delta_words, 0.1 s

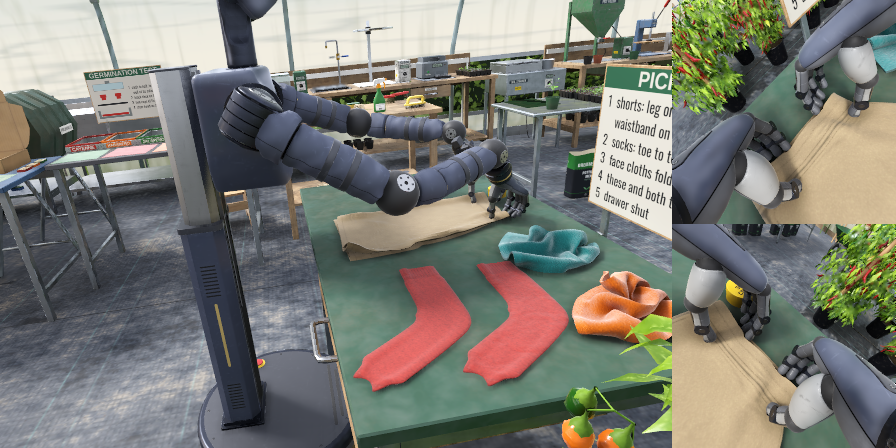R 414 479 1150, -13 98 16, 89 5 46, 40, tips 15 19 124, 21 74 125, 4 74 125, -12 74 122, -28 73 109. L 403 478 1257, -11 98 -18, -95 -5 32, 39, tips 15 -19 124, 21 -73 125, 4 -73 125, -12 -74 122, -27 -77 109. Base. Camera 1317, -3 38 92, 100 9 0

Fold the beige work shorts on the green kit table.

R left 3 down 1 near 1 tipaway 0 close 7t500504500i500497500m500496500r500495500l501496500 L left 4 down 2 away 1 tipaway 0 close 8t500496500i500504500m500505500r500505500l500504500 B500500500
